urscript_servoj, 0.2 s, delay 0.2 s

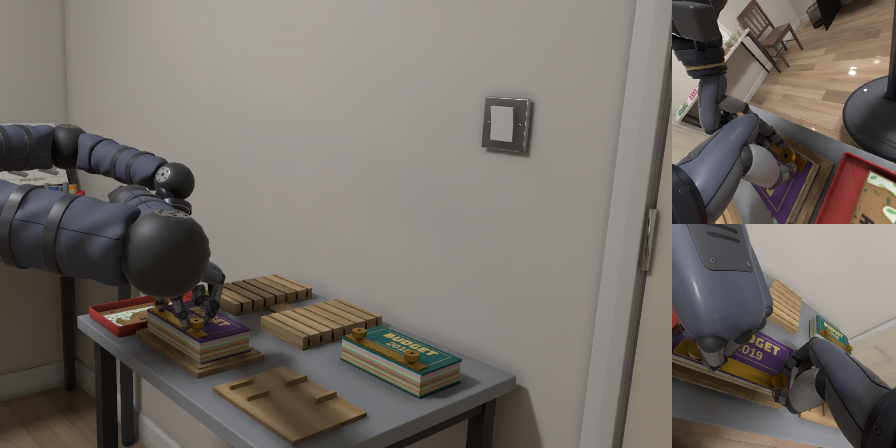R joints 82 43 -91 128 44 -85 86, 471 -112 78, 0 0 -100, 100 2 0, 8, tips 14 30 124, 16 63 125, 7 44 65, -10 42 58, -21 41 53. L joints 88 30 -96 97 117 -59 -56, 449 7 78, 0 -1 -100, 38 92 -1, 10, tips 15 -30 124, 15 -65 126, 7 -44 67, -10 -42 59, -22 -40 54. Torso joints 603. Base. Camera 104 -1150 482, 50 84 -21, 86 -51 4
servoj([1.4230, 0.7550, -1.5907, 2.2386, 0.7677, -1.4839, 1.5065]) # right
rq_move(232) # right
set_thumb([0.014, 0.030, 0.124]) # right
set_index([0.016, 0.063, 0.125]) # right
set_middle([0.007, 0.044, 0.065]) # right
set_ring([-0.010, 0.042, 0.058]) # right
set_little([-0.021, 0.041, 0.053]) # right
servoj([1.5313, 0.5318, -1.6715, 1.6968, 2.0478, -1.0285, -0.9707]) # left
rq_move(229) # left
set_thumb([0.015, -0.030, 0.124]) # left
set_index([0.015, -0.065, 0.126]) # left
set_middle([0.007, -0.044, 0.067]) # left
set_ring([-0.010, -0.042, 0.059]) # left
set_little([-0.022, -0.040, 0.054]) # left
set_torso([0.603])
set_base([0.000, 0.000, 0.0000])

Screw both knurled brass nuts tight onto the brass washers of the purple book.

servoj([1.3923, 0.6231, -1.5567, 2.1845, 0.7817, -1.7666, 1.8143]) # right
rq_move(231) # right
set_thumb([0.013, 0.029, 0.124]) # right
set_index([0.016, 0.065, 0.125]) # right
set_middle([0.007, 0.043, 0.065]) # right
servoj([1.4910, 0.4334, -1.6107, 1.5455, 2.1246, -1.2790, -1.3105]) # left
rq_move(224) # left
set_thumb([0.016, -0.028, 0.125]) # left
set_index([0.015, -0.067, 0.126]) # left
set_middle([0.007, -0.044, 0.066]) # left
set_ring([-0.010, -0.041, 0.059]) # left
set_little([-0.021, -0.041, 0.054]) # left
set_base([0.000, 0.000, 0.0002])
